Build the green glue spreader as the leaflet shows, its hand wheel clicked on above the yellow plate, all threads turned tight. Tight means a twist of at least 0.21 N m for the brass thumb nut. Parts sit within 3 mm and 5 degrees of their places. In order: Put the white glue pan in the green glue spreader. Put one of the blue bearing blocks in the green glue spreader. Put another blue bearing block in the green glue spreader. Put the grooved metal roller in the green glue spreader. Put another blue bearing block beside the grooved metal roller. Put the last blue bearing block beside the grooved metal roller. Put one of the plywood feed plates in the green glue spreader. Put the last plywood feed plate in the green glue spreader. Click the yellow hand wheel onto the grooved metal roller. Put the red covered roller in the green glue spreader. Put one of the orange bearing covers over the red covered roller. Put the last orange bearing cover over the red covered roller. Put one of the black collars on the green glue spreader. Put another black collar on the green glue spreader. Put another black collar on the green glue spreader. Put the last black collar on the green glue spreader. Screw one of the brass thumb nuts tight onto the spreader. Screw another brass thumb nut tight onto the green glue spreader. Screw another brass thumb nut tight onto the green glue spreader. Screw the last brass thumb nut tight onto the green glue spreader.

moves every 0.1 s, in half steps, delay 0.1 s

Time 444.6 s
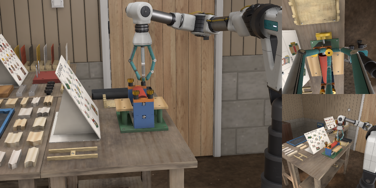C514 R504609755501600499574499433022t500482699i515509699m485509699e576557803

R502494499501668502500
R502496499500668500500
R502494499500668500500
R502494499500668500500
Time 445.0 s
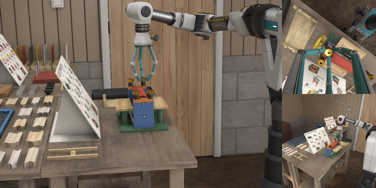C514 R504609755500600500483500401023t500482699i515509699m485509699e576557804

R502496499500660500500t500507498i490494497m508492497
R502496499500620500500t500502499i497498499m503497499
R502496499500564500500t500499500i501500500m499500500
R503498500500484500500t500499500i501501500m499501500
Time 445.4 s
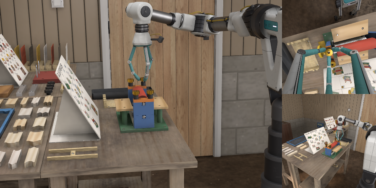C514 R504609755500600500431500427025t500480699i517509699m485509699e576558803

R504498499500414500500t500499500i501501500m498501500
R503498497500366500500t500498500i501501500m498501500
R503498497500344500500
R502498499500336500500t500499500i501500500
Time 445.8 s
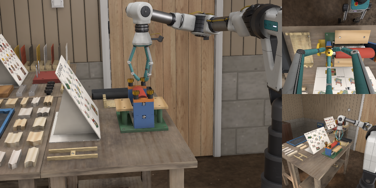C514 R504609756500600500478500402029t500478699i518510700m482511699e576558804

R503498497500334500500i502501500m498501500
R503496497500332500500t500499500
R503496497501332502500
R502496499501332502500
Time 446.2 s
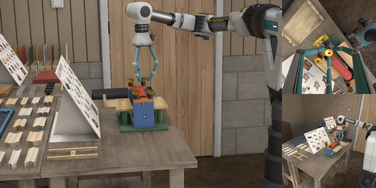C514 R504609756501600500562499422033t500477699i520511700m480512700e576558803

R502496499500334500500
R502496499500334500500e501492502
R503498497500334500500t500500501
R503498497500332500500
